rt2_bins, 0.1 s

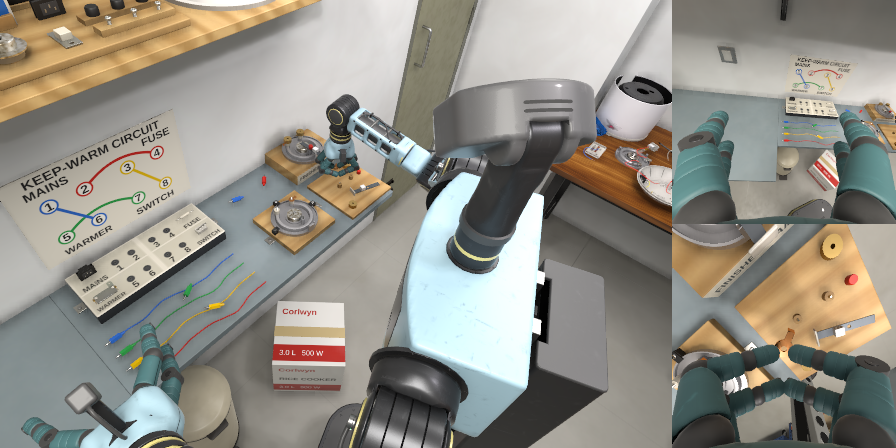R 408 -530 94, 0 -1 -100, -84 -54 1, 6, tips 19 -11 109, 19 11 109, -19 6 108, -19 -7 108. L 384 315 487, 81 -37 -46, -35 -93 12, 112, tips 19 66 131, 19 -66 131, -19 -66 131, -19 66 131. Base. Camera 124 412 976, 18 -64 -75, -93 -36 8

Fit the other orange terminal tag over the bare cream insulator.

0 131 133 131 127 128 154 255 128 128 128 128 128 128 128 128 128 128 128 128 128 128 128 128 128 128 0 128 128 128 128 128 128 128 128 128 128 128 128 128 128 128
